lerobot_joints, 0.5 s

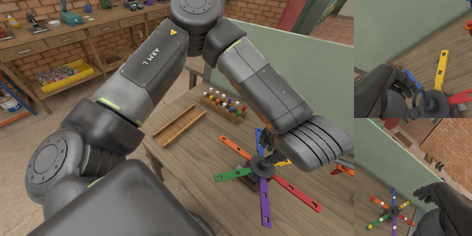R joints 118 53 -61 98 -94 112 -138, 416 -287 509, 0 0 -100, 100 0 0, 96, tips 15 -12 123, 21 106 124, 4 106 125, -13 107 122, -28 104 102. L joints 112 12 -108 119 -112 85 -61, 395 -4 190, 0 0 -100, -98 -19 0, 22, tips 15 -28 124, 21 -65 126, 4 -65 125, -13 -65 122, -27 -67 110. Torso joints 320. Base. Head 45 48. Camera 58 54 589, 45 47 -75, 71 -71 -2
{"right_j1.pos": 118.0, "right_j2.pos": 53.1, "right_j3.pos": -60.5, "right_j4.pos": 98.0, "right_j5.pos": -93.7, "right_j6.pos": 111.8, "right_j7.pos": -137.5, "right_grip.pos": 100, "right_thumb_x.pos": 15.0, "right_thumb_y.pos": -12.0, "right_thumb_z.pos": 123.1, "right_index_x.pos": 21.1, "right_index_y.pos": 105.6, "right_index_z.pos": 124.2, "right_middle_x.pos": 4.0, "right_middle_y.pos": 106.3, "right_middle_z.pos": 125.3, "right_ring_x.pos": -12.5, "right_ring_y.pos": 106.7, "right_ring_z.pos": 121.6, "right_little_x.pos": -28.1, "right_little_y.pos": 104.4, "right_little_z.pos": 102.2, "left_j1.pos": 112.4, "left_j2.pos": 12.5, "left_j3.pos": -108.3, "left_j4.pos": 118.5, "left_j5.pos": -111.6, "left_j6.pos": 85.1, "left_j7.pos": -60.8, "left_grip.pos": 23, "left_thumb_x.pos": 15.0, "left_thumb_y.pos": -28.3, "left_thumb_z.pos": 124.2, "left_index_x.pos": 21.1, "left_index_y.pos": -65.0, "left_index_z.pos": 125.6, "left_middle_x.pos": 3.8, "left_middle_y.pos": -65.2, "left_middle_z.pos": 124.9, "left_ring_x.pos": -12.6, "left_ring_y.pos": -65.1, "left_ring_z.pos": 122.0, "left_little_x.pos": -27.4, "left_little_y.pos": -67.3, "left_little_z.pos": 109.6, "t1.pos": 320.0, "forward.pos": 0.0, "left.pos": 0.0, "turn_left.pos": 0.0, "pan.pos": 45.0, "tilt.pos": 48.1}

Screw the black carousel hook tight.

{"right_j1.pos": 118.0, "right_j2.pos": 53.3, "right_j3.pos": -60.5, "right_j4.pos": 97.9, "right_j5.pos": -93.7, "right_j6.pos": 111.8, "right_j7.pos": -137.7, "right_grip.pos": 100, "right_thumb_x.pos": 14.9, "right_thumb_y.pos": -12.0, "right_thumb_z.pos": 123.1, "right_index_x.pos": 21.1, "right_index_y.pos": 105.6, "right_index_z.pos": 124.3, "right_middle_x.pos": 3.9, "right_middle_y.pos": 106.3, "right_middle_z.pos": 125.3, "right_ring_x.pos": -12.6, "right_ring_y.pos": 106.7, "right_ring_z.pos": 121.6, "right_little_x.pos": -28.2, "right_little_y.pos": 104.3, "right_little_z.pos": 102.2, "left_j1.pos": 112.0, "left_j2.pos": 21.8, "left_j3.pos": -109.4, "left_j4.pos": 122.9, "left_j5.pos": -119.2, "left_j6.pos": 68.4, "left_j7.pos": -85.7, "left_grip.pos": 21, "left_thumb_x.pos": 13.5, "left_thumb_y.pos": -29.1, "left_thumb_z.pos": 123.8, "left_index_x.pos": 21.1, "left_index_y.pos": -63.9, "left_index_z.pos": 124.5, "left_middle_x.pos": 3.8, "left_middle_y.pos": -65.3, "left_middle_z.pos": 124.9, "left_ring_x.pos": -12.6, "left_ring_y.pos": -65.2, "left_ring_z.pos": 122.0, "left_little_x.pos": -27.3, "left_little_y.pos": -67.4, "left_little_z.pos": 109.6, "t1.pos": 320.1, "forward.pos": 0.0, "left.pos": 0.0, "turn_left.pos": 0.0, "pan.pos": 44.9, "tilt.pos": 48.0}
